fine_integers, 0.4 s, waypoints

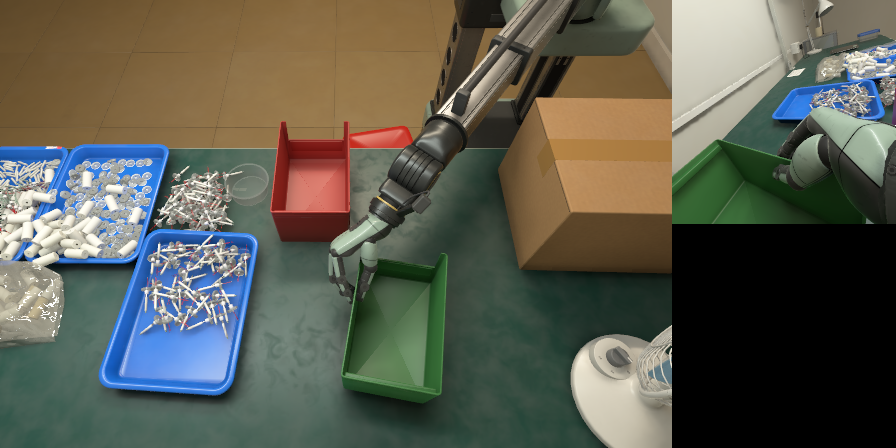R 865 -584 103, 76 5 -64, 7 -100 0, 0, tips 16 40 124, 22 53 126, 4 51 124, -12 49 120. Camera 1115 -604 759, -51 -2 -86, -1 100 -1
86528,-58350,10303,-28255,-962,-13156,0,1616,4005,12391,2191,5333,12568,444,5119,12449,-1186,4931,12010

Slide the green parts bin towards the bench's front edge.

80087,-51129,10326,-27644,-2796,-12780,0,1826,6927,10921,1889,3348,11573,445,4483,12137,-1174,4857,11975
